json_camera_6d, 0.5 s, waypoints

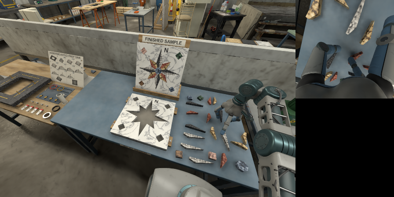R 486 128 727, 0 68 73, -86 -38 35, 37, tips 0 -28 157, 125 0 138, 0 28 157, -125 0 138. Base. Camera 693, 0 -68 -73
{"arm": {"position": [0.486, 0.128, 0.727], "rotation": [-0.513, 0.627, -0.587, -0.858, -0.377, 0.348], "gripper": 0.037, "thumb": [0.000, -0.028, 0.157], "index": [0.125, 0.000, 0.138], "middle": [0.000, 0.028, 0.157], "ring": [-0.125, 0.000, 0.138]}, "base": [0.000, 0.000, 0.000]}

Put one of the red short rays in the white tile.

{"arm": {"position": [0.430, 0.114, 0.768], "rotation": [-0.590, 0.589, -0.553, -0.808, -0.432, 0.402], "gripper": 0.036, "thumb": [0.000, -0.027, 0.158], "index": [0.124, 0.000, 0.138], "middle": [0.000, 0.028, 0.158], "ring": [-0.124, 0.000, 0.138]}, "base": [0.000, 0.000, 0.000]}
